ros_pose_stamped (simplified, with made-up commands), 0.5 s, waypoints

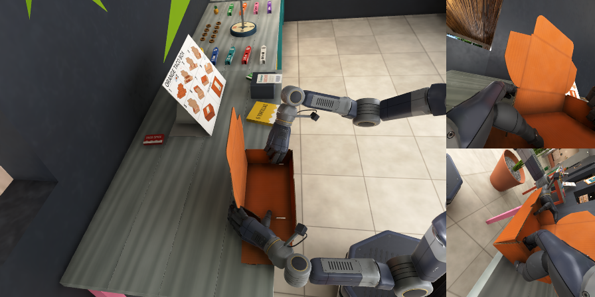R 602 -25 36, 39 3 -92, -30 95 -10, 5, tips 14 38 122, 23 58 123, 6 57 123, -10 43 55, -22 41 51. L 596 216 32, 47 -79 -39, -84 -27 -47, 96, tips 27 13 122, 21 -105 124, 4 -107 125, -13 -107 122, -28 -105 102. Base. Camera 354 710 874, 37 -60 -70, -90 -42 -12
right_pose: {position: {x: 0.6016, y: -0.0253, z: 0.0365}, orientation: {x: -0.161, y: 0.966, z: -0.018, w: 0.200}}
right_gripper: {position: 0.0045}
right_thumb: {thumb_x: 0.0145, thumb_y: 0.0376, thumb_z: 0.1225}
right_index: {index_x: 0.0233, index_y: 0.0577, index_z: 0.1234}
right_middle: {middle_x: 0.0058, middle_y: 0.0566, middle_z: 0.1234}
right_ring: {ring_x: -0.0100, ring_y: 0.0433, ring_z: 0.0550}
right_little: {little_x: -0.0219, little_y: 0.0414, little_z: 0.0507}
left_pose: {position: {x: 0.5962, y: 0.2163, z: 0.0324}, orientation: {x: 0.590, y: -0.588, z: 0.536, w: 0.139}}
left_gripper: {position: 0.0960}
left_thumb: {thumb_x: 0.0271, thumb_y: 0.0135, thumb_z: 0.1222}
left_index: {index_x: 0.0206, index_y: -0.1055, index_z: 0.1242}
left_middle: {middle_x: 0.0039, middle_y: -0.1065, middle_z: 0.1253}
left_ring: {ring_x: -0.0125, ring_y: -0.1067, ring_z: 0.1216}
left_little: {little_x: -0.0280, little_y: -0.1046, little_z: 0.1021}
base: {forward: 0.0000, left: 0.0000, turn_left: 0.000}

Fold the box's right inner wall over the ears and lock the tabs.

right_pose: {position: {x: 0.6013, y: -0.0235, z: 0.0118}, orientation: {x: -0.165, y: 0.966, z: -0.027, w: 0.195}}
right_gripper: {position: 0.0000}
right_thumb: {thumb_x: 0.0165, thumb_y: 0.0516, thumb_z: 0.1175}
right_index: {index_x: 0.0227, index_y: 0.0557, index_z: 0.1230}
right_middle: {middle_x: 0.0054, middle_y: 0.0520, middle_z: 0.1216}
right_ring: {ring_x: -0.0100, ring_y: 0.0431, ring_z: 0.0562}
right_little: {little_x: -0.0215, little_y: 0.0414, little_z: 0.0509}
left_pose: {position: {x: 0.5972, y: 0.2129, z: 0.0234}, orientation: {x: 0.586, y: -0.595, z: 0.535, w: 0.131}}
left_thumb: {thumb_x: 0.0119, thumb_y: 0.0201, thumb_z: 0.1188}
left_index: {index_x: 0.0228, index_y: -0.1019, index_z: 0.1253}
left_middle: {middle_x: 0.0039, middle_y: -0.1060, middle_z: 0.1253}
left_ring: {ring_x: -0.0126, ring_y: -0.1069, ring_z: 0.1215}
left_little: {little_x: -0.0282, little_y: -0.1044, little_z: 0.1022}
